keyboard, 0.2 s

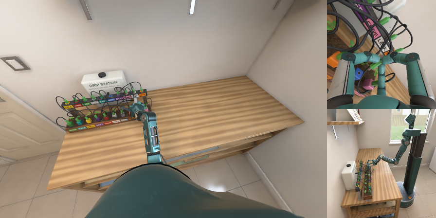R -192 561 534, -23 20 95, 83 -46 30, 8, tips 0 -13 137, 8 5 134, -13 7 137. Base. Camera 710, 0 77 64, 100 0 0

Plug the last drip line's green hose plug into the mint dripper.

> f9 w3 x8
